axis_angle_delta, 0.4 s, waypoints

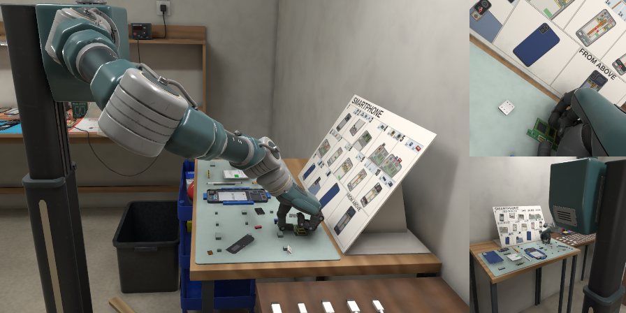R 532 -223 849, 1 5 -100, 100 1 1, 13, tips 17 27 106, 17 66 108, 7 44 69, -10 40 61, -21 39 55. Base. Camera 308 -979 1306, 9 94 -33, 100 -8 2

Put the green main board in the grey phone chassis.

position: -0.3 0.8 1.2; gripper: 0.0; thumb: 0.0 0.3 -0.1; index: 0.0 -0.4 -0.1; middle: 0.0 0.0 -0.4; ring: 0.0 0.1 -0.3; little: 0.0 0.1 -0.3
base: 0.0 0.0 0.0
